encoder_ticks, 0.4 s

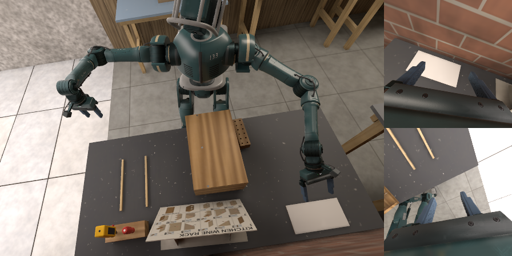R joints 132 85 -114 91 -85 107 6, 377 -525 310, 1 1 -100, -1 -100 -1, 59. L joints 74 60 -78 67 -127 43 42, 665 524 196, 71 26 -65, 35 -94 2, 105. Torso joints 427. Base. Camera 859 78 1105, -47 -11 -87, -9 99 -8
3550,3013,748,3080,1076,3267,2120,59,2888,2727,1166,2812,606,2541,2526,105,427,0,0,2048

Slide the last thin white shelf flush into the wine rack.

3550,3012,747,3079,1076,3267,2120,59,2888,2727,1166,2812,606,2540,2526,105,427,0,51,2015
